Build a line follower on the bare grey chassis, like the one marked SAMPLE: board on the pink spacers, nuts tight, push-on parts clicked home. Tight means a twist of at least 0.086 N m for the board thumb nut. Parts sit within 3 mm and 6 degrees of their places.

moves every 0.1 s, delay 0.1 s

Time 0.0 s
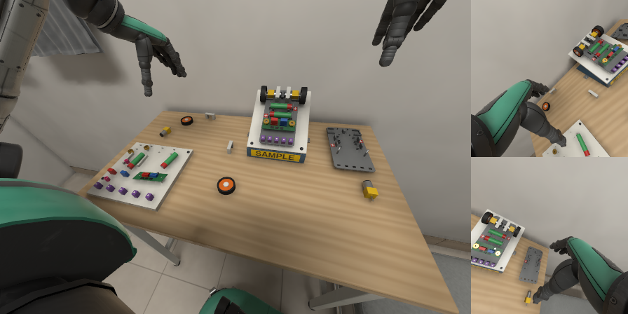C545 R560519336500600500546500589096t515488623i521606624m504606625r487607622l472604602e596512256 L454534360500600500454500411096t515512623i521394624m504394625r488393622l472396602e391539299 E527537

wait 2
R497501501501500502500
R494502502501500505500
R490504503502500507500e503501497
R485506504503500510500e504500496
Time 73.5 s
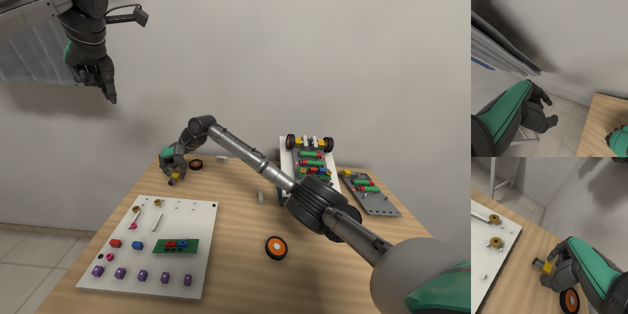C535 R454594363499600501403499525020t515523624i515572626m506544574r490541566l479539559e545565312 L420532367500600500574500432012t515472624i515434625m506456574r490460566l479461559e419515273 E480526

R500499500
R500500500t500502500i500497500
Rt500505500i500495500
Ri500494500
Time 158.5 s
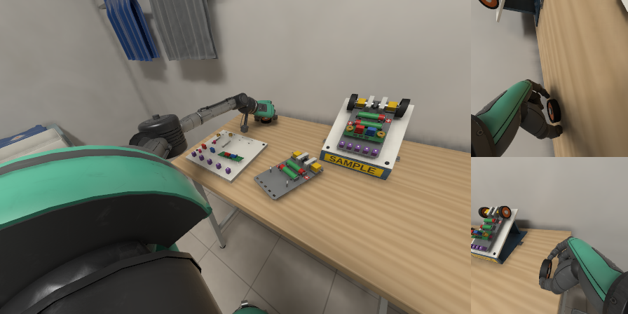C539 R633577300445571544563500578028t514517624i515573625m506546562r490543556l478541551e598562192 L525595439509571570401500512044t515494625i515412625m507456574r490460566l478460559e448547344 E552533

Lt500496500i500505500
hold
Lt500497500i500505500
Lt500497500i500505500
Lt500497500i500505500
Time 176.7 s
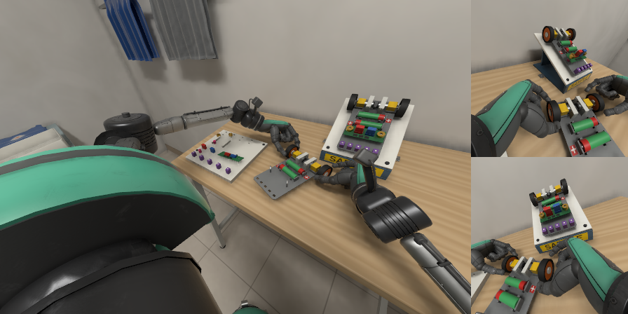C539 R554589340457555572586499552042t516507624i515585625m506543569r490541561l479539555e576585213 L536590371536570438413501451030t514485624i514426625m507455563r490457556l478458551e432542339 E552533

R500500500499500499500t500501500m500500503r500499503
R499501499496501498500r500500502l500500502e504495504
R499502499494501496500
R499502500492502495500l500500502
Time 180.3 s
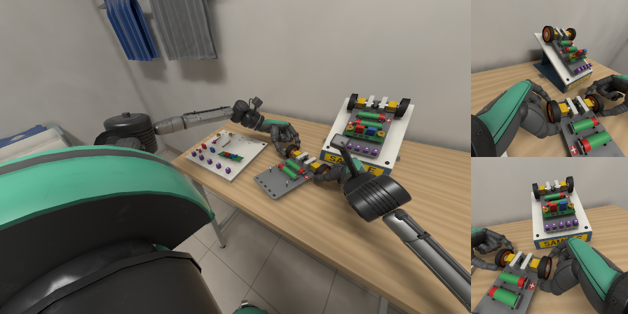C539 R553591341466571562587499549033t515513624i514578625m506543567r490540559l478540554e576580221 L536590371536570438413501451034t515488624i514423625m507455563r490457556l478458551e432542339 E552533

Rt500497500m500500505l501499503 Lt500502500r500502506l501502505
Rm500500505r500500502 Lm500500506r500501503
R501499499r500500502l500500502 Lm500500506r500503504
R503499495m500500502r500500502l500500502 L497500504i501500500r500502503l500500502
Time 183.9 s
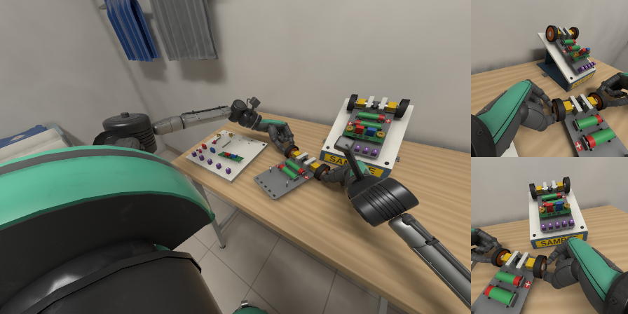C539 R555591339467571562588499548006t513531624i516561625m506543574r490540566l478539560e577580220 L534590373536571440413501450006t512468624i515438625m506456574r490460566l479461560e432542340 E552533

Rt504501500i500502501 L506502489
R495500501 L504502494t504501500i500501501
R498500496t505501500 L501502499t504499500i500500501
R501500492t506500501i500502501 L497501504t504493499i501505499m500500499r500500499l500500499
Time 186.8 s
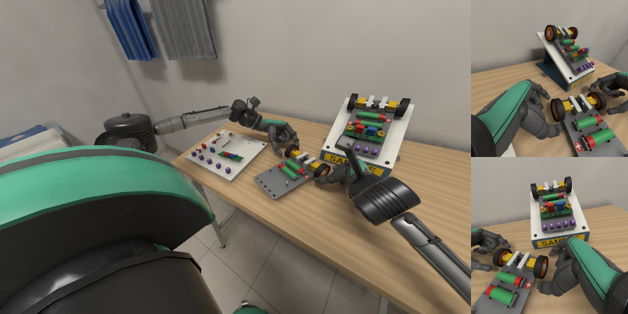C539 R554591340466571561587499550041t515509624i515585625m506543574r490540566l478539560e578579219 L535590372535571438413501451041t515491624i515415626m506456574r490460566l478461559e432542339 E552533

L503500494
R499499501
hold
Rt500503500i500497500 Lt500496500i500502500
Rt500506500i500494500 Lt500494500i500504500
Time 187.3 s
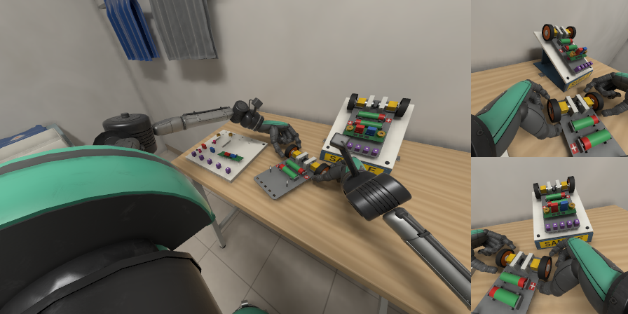C539 R553591341466571562587499550041t515509624i515585625m506543574r490540566l478539560e576579221 L536590370535571438413501451041t515491624i515415626m506456574r490460566l478461559e432542339 E552533

Li500504500
R500500500t500504500i500495500 Lt500496500i500505500
Rt500503500i500495500 Lt500497500i500505500
Rt500498500i500495500 Lt500497500i500505500
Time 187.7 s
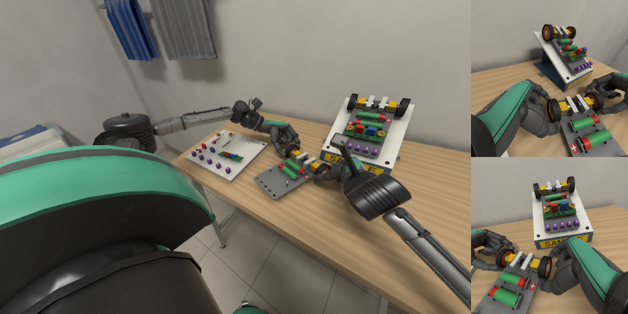C539 R553591341466571562587499550032t515514624i515579625m506543574r490540566l478539560e576579221 L536590370535571438413501451032t515486624i515420626m506456574r490460566l478461559e432542339 E552533

Rt501503500i501497500 Lt500499500i500503500
Rt501510499i501491499m500500498r500500498l501500498 Lt501492499i501508499m500500498r500500499l501500499
Rt501518498i502486498m500500497r500500497 Lt501485498i502515498m500500497r500500497l501500497
Rt501518497i502484497m500500497l501500497 Lt501483497i502517497m500500497
Rt501519497i502482497m500500497r500500497 Lt501481497i502518497m500500497r500500497l501500497
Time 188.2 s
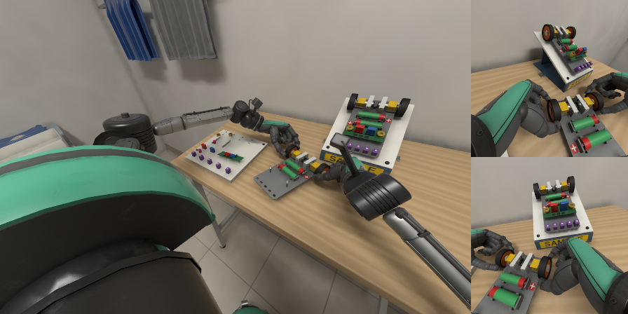C539 R553591341466571562587499550030t515515624i515577625m506543572r490540564l479539558e576579221 L536590370535571438413501451030t515484624i515423626m506456572r490460565l479461558e432542339 E552533

R501500499t501518497m500500497r500500497l501500498 L499499501m500500497r500500497l501500498
R501500497m500500497l501500498 L498499502m500500497l500500498
Rm500500497r500500497l500500498 Lm500500497r500500497l500500498
hold
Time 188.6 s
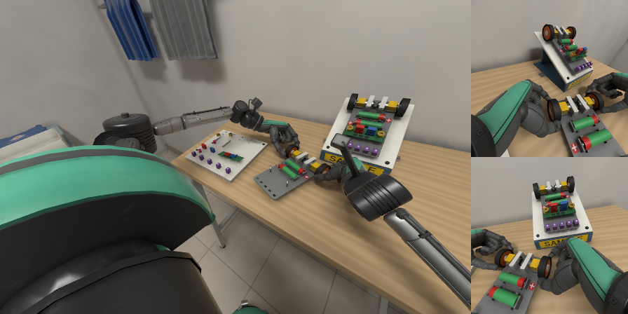C539 R553591341466571562587499550029t515516624i515577625m506543568r490540561l479539555e576579221 L535590371535570438413501452029t515484624i515423626m506456569r491460561l479461555e432542339 E552533

Rm500500497r500501497l500500498 Lm500500497r500499497l500499498
hold
Rt500513498i501486498 Lt501486498i501514498
Rt500505500i500495500m500500501r500500501 Lt500495500i500505500m500500501r500501501l500501501
Rt500499500i500501500m500500502r500499501l500500501 Lt500501500i500499500m500500502
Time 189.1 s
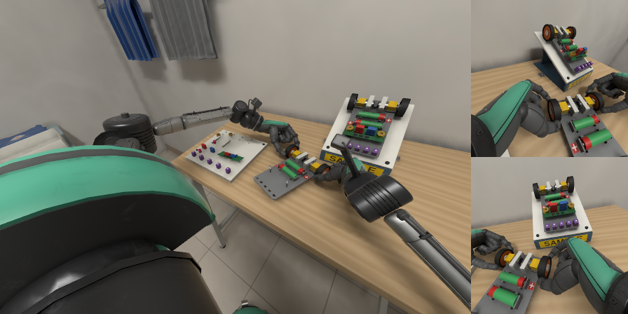C539 R553591341466571562587499550030t516516624i515577625m506543565r490541558l479540553e576580221 L535590371535570438413501452029t515484624i516423626m506456565r491459558l479460552e432542339 E552533

Rt500499500i500501500 Lt500501500i500499500
Rt500498500i500502500 Lt500502500i500498500
Rt500498500i500502500 Lt500502500i500498500
Rt500495500i500506500m500500501r500500501l500500501 Lt499505500i500495500m500500501r500500501l500500501
R500499500t499495500m500500504r500500502l500500502 Lt500505500i500495500m500500504r500500503l500500503
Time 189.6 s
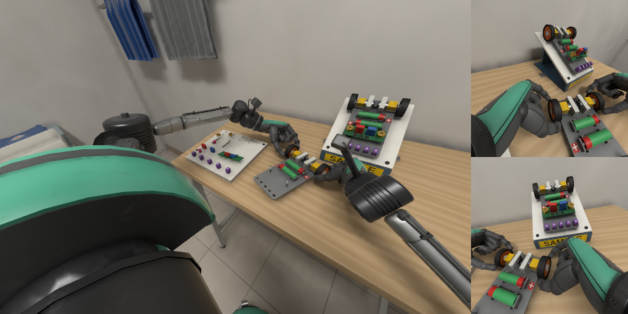C539 R553591340466571562587499550034t516513624i515580626m506543567r491540559l479539554e577580221 L535590371535571438413501451034t515487625i515420626m506456567r491460559l479461554e432542339 E552533

Rt499497500m500500506 L500500500t500504500m500500505r500500503
Rr500500502l500500502 Lm500500505l501500503
R500499499m500500503r500500502 L500499500r500500502l500499503
R502495497m500500502l500500502 L498495502m500500502l500500502
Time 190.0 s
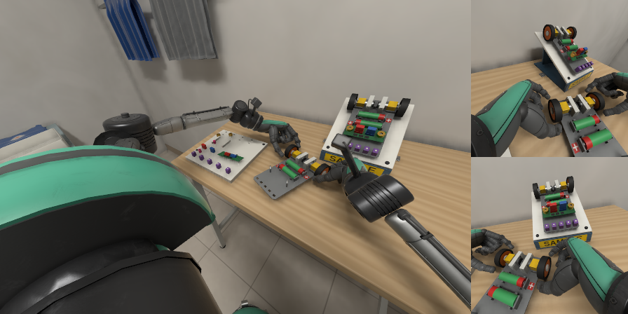C539 R553591341466571562587499550040t515509624i515585626m506543572r491540561l478539556e577579221 L535590371535571438413501451041t515491625i515415626m506456572r491460562l479461557e432542339 E552533

R503490495r500500502 L497489505r500500502l500500502
R502480496r500500502l501500502 L498480504r499500502
R500471498e506488506 L499472502m500500501
R500466499r499500502l500500502e507485509 L500468500r500500502
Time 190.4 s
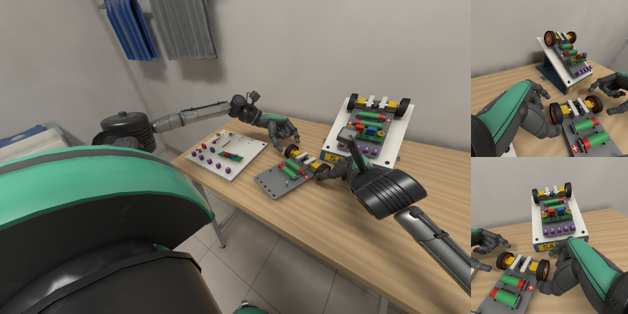C539 R554585339466571562587499550040t515509624i515585626m506543574r491540564l479539558e578579220 L534584373535571438413501451041t515492625i515415626m506456574r490460565l479461559e432541339 E552533

R500467500l500500501 L500469500501500501500r500499501
R500480500 L501479498505504503500
R500492500r500500501 L502489499511507505500
L502494499513509506500
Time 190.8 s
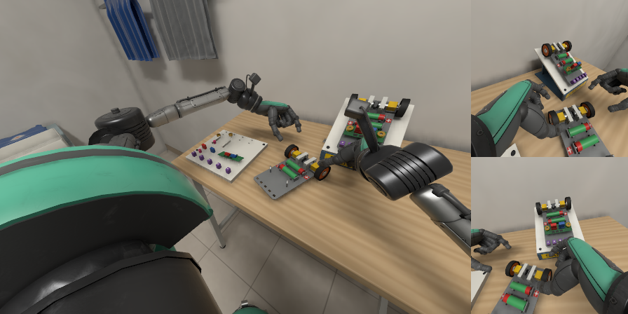C539 R554574339466571562587499550040t515509624i515585626m506543574r490540565l479539559e580574224 L534574373533573440412501453041t515492625i515415626m506456574r490460566l479461559e431539339 E552533

L502495498514509506500e506495503
L501496498514509506500
L502495497514509506500
L502496497514509505500
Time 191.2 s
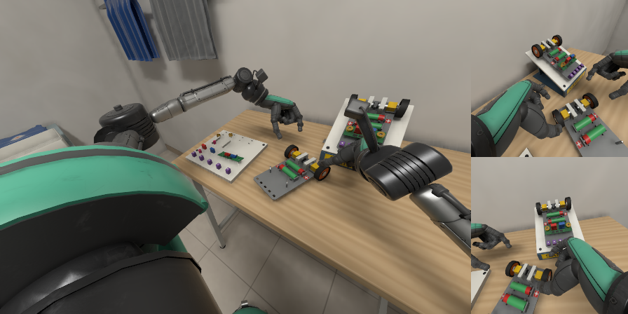C539 R554574339466571562587499550040t515509624i515585626m506543574r490540566l479539560e580574224 L534573373517588455406501467041t515492625i515415626m506456574r490460566l479461559e434537340 E552533

L502496498515509504500
L501496498515509504500
L500496497515509503500
L500497497515509503500
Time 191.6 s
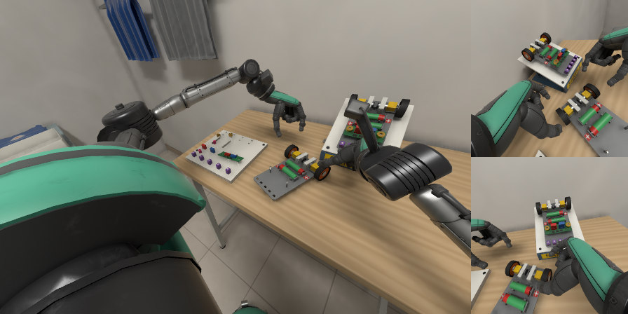C539 R554575339466571562587499550040t515509624i515585626m506543574r490540566l479539560e580574224 L535572373507596473402501479041t515492625i515415626m506456574r490460566l479461559e435537341 E552533

L500497497515509503500
L501497497515509503500
L501497498514508502500
L500498498509505501500
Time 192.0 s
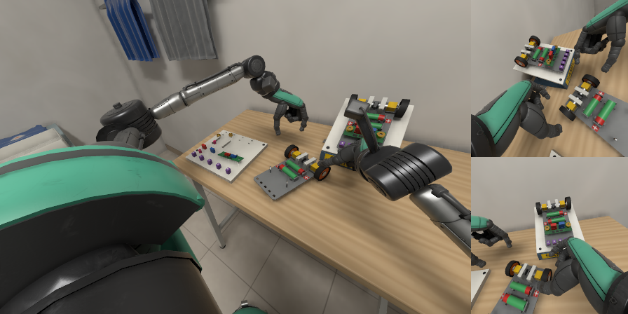C539 R554575339466571562587499550040t515509624i515585626m506543574r490540566l479539560e580574224 L535571372501600495400500493041t515492625i515415626m506456574r490460566l479461559e435536341 E552533

hold
L500499500
hold
B500500501
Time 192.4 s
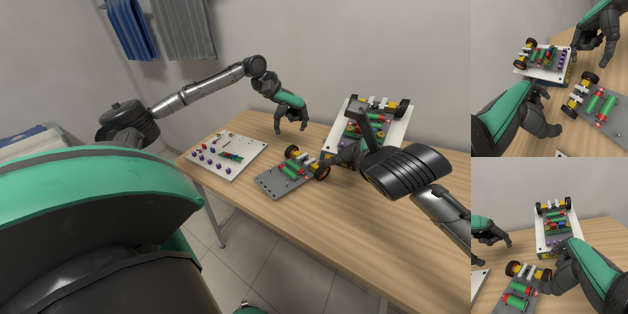C539 R554574339466571562587499550040t515509624i515585626m506543574r490540566l479539560e580574224 L535571372500600500400500495041t515492625i515415626m506456574r490460566l479461559e435536341 E552533

B500503507
B501508518
B501515532
B501520545
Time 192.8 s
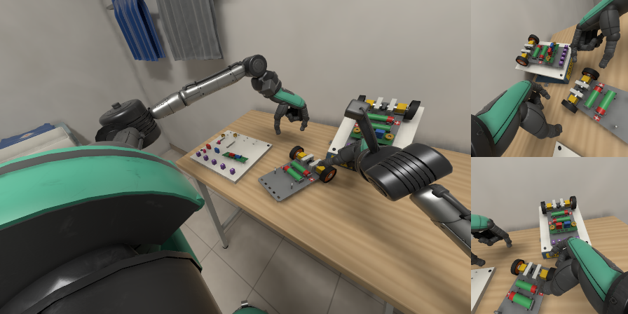C539 R554574339466571562587499550040t515509624i515585626m506543574r490540566l479539560e580574223 L535570373500600500400500496041t515492625i515415626m506456574r490460566l479461559e436536342 E552533

B502525556
L498500500500500500500 B502529565
B501533571
L499500500 B501534576
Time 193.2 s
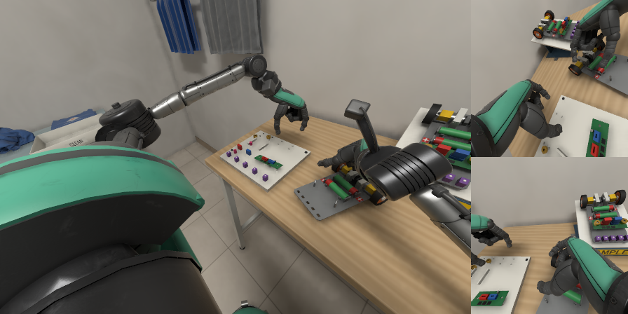C539 R554575339466571562587499550040t515509624i515585626m506543574r490540566l479539560e580574220 L535571372500600500400500495041t515492625i515415626m506456574r490460566l479461559e438536341 E552533

B501535578
B501535578
R500499499 B502533574
B502530568
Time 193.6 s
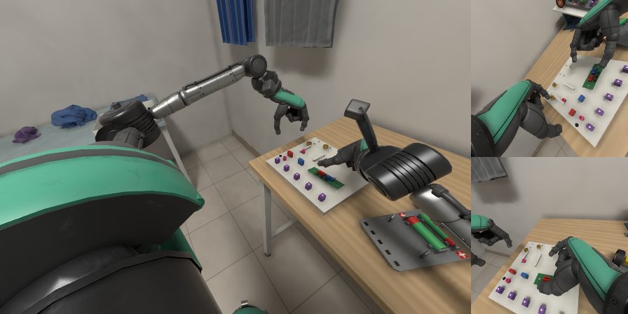C539 R554575339466571561587499550040t515509624i515585626m506543574r490540566l479539560e581574219 L535571372500600500400500495041t515492625i515415626m506456574r490460566l479461559e439536341 E552533

B501527559
B501522549
B501516537
B501511524
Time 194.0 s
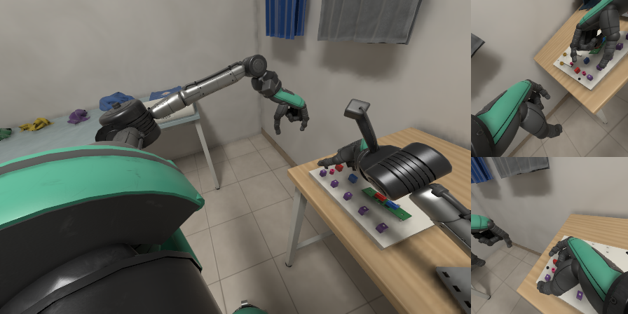C539 R554575339466571561587499550040t515509624i515585626m506543574r490540566l479539560e581574221 L535571372500600500400500495041t515492625i515415626m506456574r490460566l479461559e437536340 E552533

B501505511
hold
hold
hold
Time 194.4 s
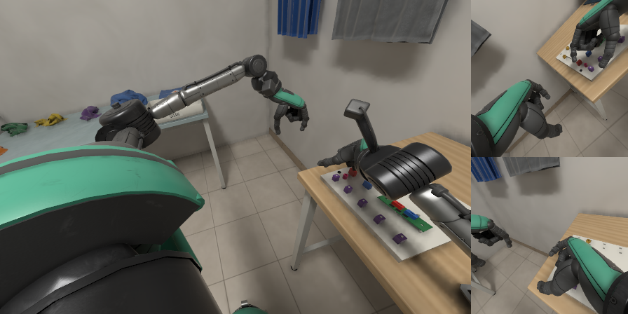C539 R554574339466571562587499550040t515509624i515585626m506543574r490540566l479539560e580574224 L535571372500600500400500495041t515492625i515415626m506456574r490460566l479461559e435536341 E552533

hold
hold
hold
hold
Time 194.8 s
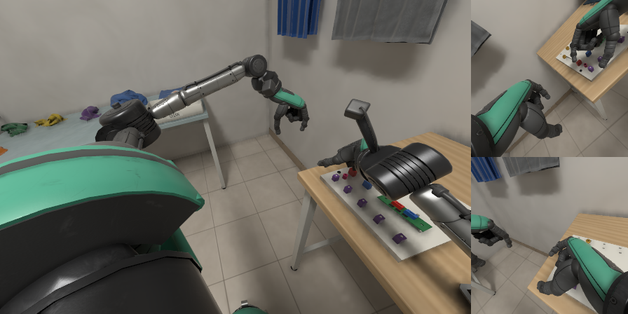C539 R554574339466571562587499550040t515509624i515585626m506543574r490540566l479539560e580574224 L535571372500600500400500495041t515492625i515415626m506456574r490460566l479461559e435536341 E552533

E498500
E485500
E460501
E427501
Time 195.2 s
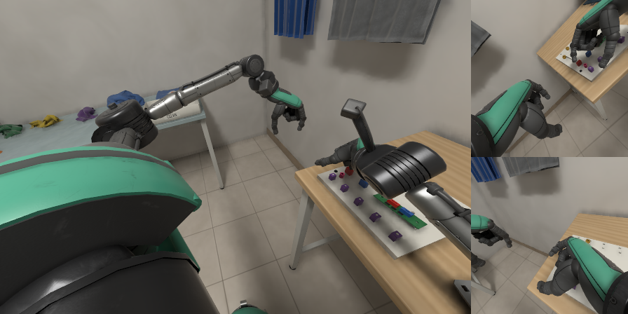C539 R551574341464571561585499552040t515509624i515585626m506543574r490540566l479539560e580574226 L531571373500600500400500493041t515492625i515415626m506456574r490460566l479461559e432536339 E550533

E395502
E369502
E351502
E344502
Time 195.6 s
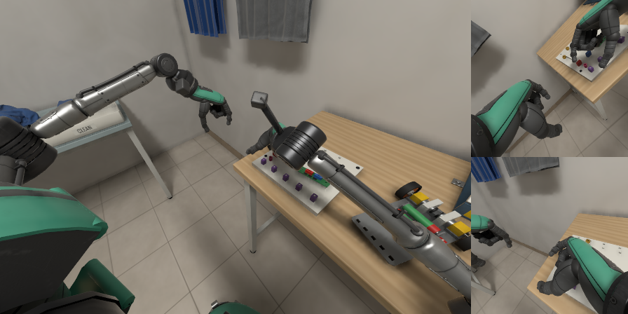C543 R501573352442571540555499583040t515509624i515585626m506543574r490540566l479539560e575573261 L468570373500600500413500451041t515492625i515415626m506456574r490460566l479461559e393535300 E525534

E347502
E362502
E386501
E419501
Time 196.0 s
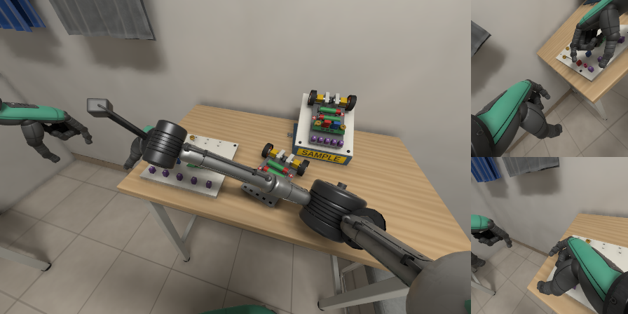C544 R430573330430571498496499600040t515509624i515585626m506543574r490540566l479539560e544572300 L392569328500600500458500409041t515492625i515415626m506456574r490460566l479461559e373535225 E489534

E453501
hold
hold
hold
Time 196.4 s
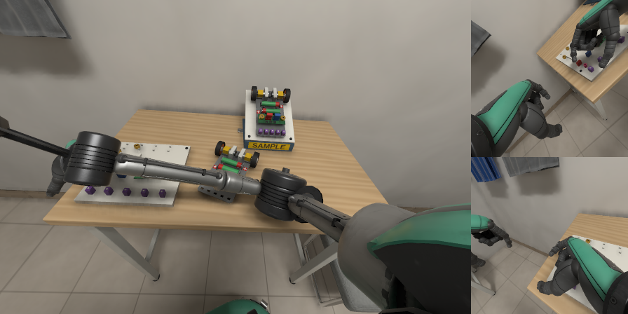C543 R411573313432571483475499597040t515509624i515585626m506543574r490540566l479539560e529572308 L374569303500600500478500402041t515492625i515415626m506456574r490460566l479461559e377535199 E476534

hold
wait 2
R515500507501496498500 L512501510t500497500i500502500
R531500515502491496500 L524502521m500500499
R543499522502488496500t500505500i500495500m500500499r500500499l500500499 L532503529t500499500i500500499m500501500
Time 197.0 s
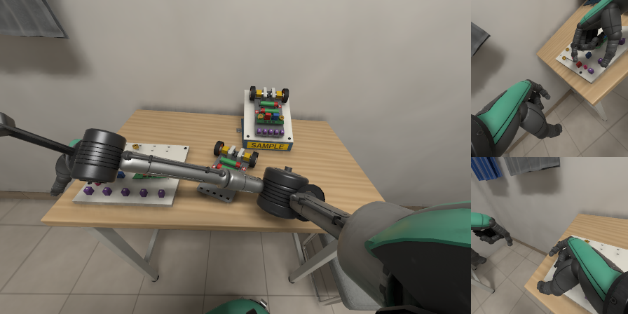C543 R415574315434573481471498596040t515509624i515585626m506543574r490540566l479539560e531573309 L376570306500600500479500402040t515491625i515416626m506456574r490460566l479461559e378535199 E476534

R548499524502487495500t500501500i500499500m500500501r500501500l501500500e550491515 L535504531t500496500i500503500
R550500525503487494500t500505500i500495500m500500499e552487513 L535504530i500504500
R550499524503487494500t500498500i500502500m500500501r500500501l500500501e551486509 L533503529i500505500
R550499524502487495500e549486504 L530503527t500497500i500505500m500499500
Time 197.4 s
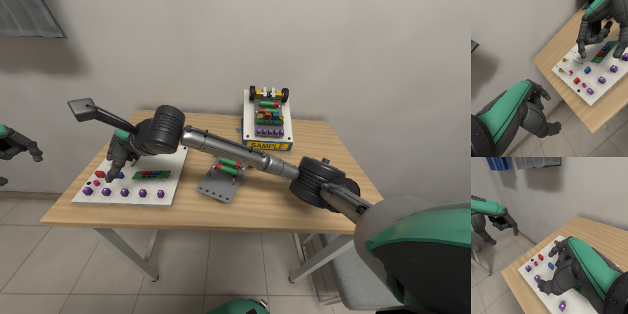C543 R435574324444578473454498589035t515512624i515581626m506543574r490541566l479539559e550570314 L390572318500600500478500402033t515487625i515420626m506457574r490460566l479461559e377538211 E476534

R550499524502487495500t500498500e546485501 L529503525t500496500i500505500
R550500524503486494500 L527503524501500500500i500505500
R549500524503485494500t500501500i500499500 L525503523t500496500i500505500
R549500525504485494500i500499500 L525502522t500496500i500505500
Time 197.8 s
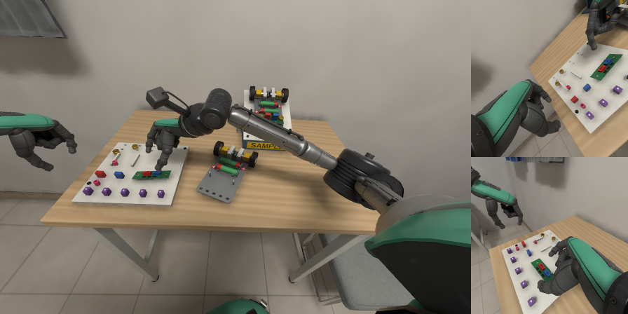C543 R456574334456583467438499578039t515510624i515584626m506543575r490540566l478539560e570564315 L402573329500600500479500402027t515483625i515426626m506456574r490460566l479461559e379540223 E476534

R550500524505485495500i500501500 L526503522t500496500i500505500
R550500524505485495500i499500500 L526507523t500495500i500505500e509501525
R550500523506484495500 L526511523t500495500i500504500
R549500523506484496500i500499500 L520515518t500495500
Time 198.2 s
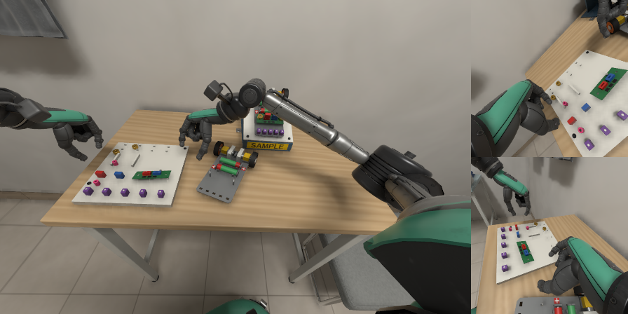C543 R475574343468588465424499565038t515511624i515584626m506543575r490540566l478539560e583558312 L411575337500600500478500402020t515479625i516431626m506456574r490460566l479461559e383542234 E476534

R549501523505485496500 L512519510t500499500
R549501523505486496500t500504500i501496500m500500499r500500499l501500499 L505514504t500494499i500507499m500500499r500500499l500500499
R547504522505487496500t500500499i500500499 Lt499498500i499501500m500501500r500500501l501500500
R537511517504489496500t500499500 Lt500494499i500505499m500500499r500500499
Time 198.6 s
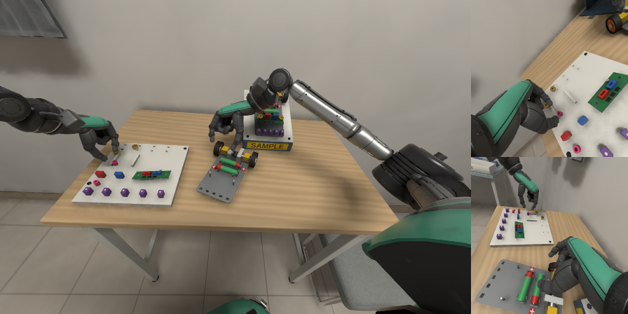C543 R499575354482593467411499545035t515512624i515581626m506543574r490540566l479539560e591554309 L418582342500600500479500402012t515473624i516436625m506456574r490460565l478461559e385544239 E476534

R524517511503492497500t500498500i500502500 Lt500501500i500497500m500500501r500500501l500500501
R511513505m500500501 Lt500501500
R504506501r500500501
hold
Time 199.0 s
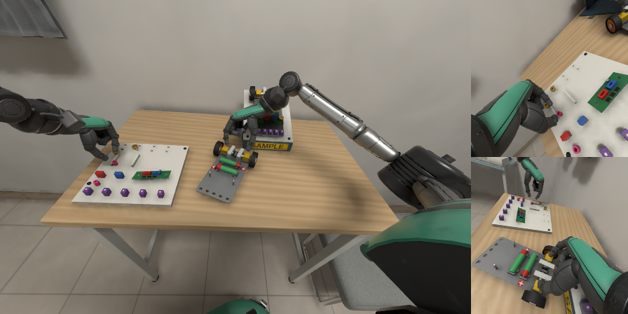C543 R508580358488594469407500537038t515511624i515583625m506543574r490540566l479539559e593554307 L418582342500600501479501402012t515472624i516435625m506456575r490460566l478461560e385544239 E476534

hold
Li499500500
hold
R499499500
L499499499
R499500500
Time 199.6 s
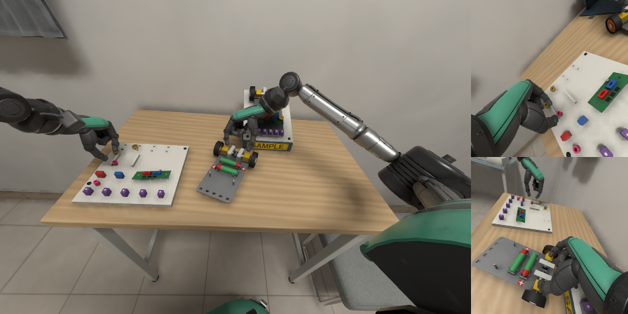C543 R508580358488594469407500537037t515511624i515583625m506543575r490540566l479539559e593554307 L417581342500600501479501402013t515473624i515434625m506456575r490460566l478461560e385544239 E476534

hold
L500500500
hold
R500502500 L500505500
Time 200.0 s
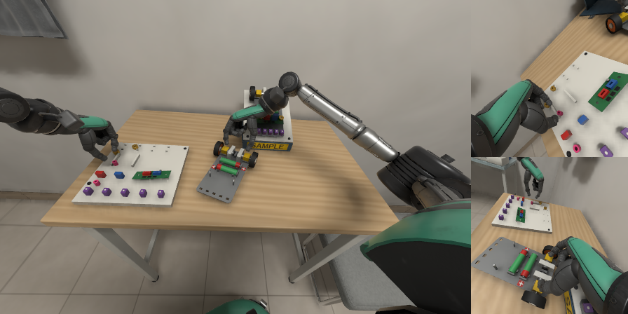C543 R507580358488594469407500537037t515511624i515583625m506543575r490540566l479539559e593554307 L417581342500600501479501402013t515473624i515434625m506456575r490460566l478461560e385544239 E476534

R500508500500499501500 L500514499
R500512500 L500520499500501499500
R500511500e503500498 L500519499
R500509500 L500513499
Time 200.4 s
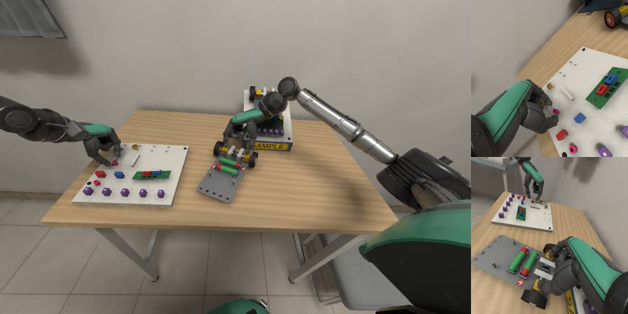C543 R507584358487594469407499536037t515511624i515583625m506543575r490540566l479539559e593555307 L417587342501600500478501403013t515473624i515434625m506456575r490460566l478461560e385546238 E476534

R500508500
R500510499
Rt498501500
Lt500495500i500504500
